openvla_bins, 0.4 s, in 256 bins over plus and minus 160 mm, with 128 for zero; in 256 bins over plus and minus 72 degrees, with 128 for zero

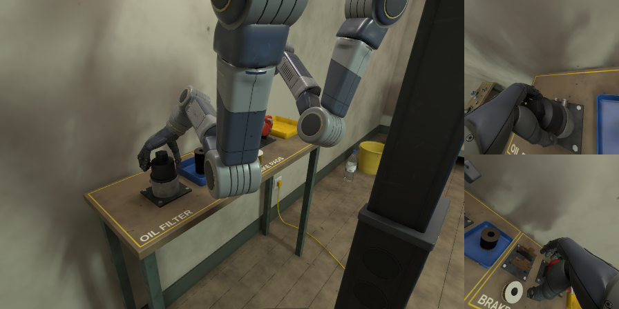R 53 -163 957, 0 90 44, -73 -30 61, 77, tips 15 1 125, 21 93 126, 4 93 126, -13 92 122, -28 94 108. L -217 32 821, -1 90 44, 100 2 -3, 81, tips 16 1 125, 21 -94 125, 4 -94 125, -13 -94 121, -27 -92 108. Base. Camera 496, 0 -90 -44

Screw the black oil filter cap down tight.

128 128 128 128 128 128 205 128 128 128 128 128 128 128 128 128 128 128 128 128 128 128 126 128 128 129 51 91 211 127 127 128 128 130 128 128 130 128 128 130 128 128 132 129 128 128 128
